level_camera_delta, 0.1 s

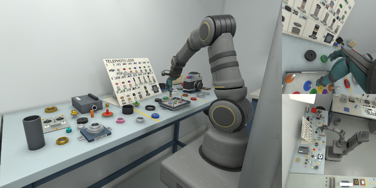R 179 238 913, -1 100 0, -4 0 100, 71, tips 12 -2 105, 20 81 105, 6 81 106. Base. Camera 314, 0 27 96, 100 -2 0

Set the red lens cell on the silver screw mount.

R569499524500489500500t500499500i500500500m500501500 B500500500
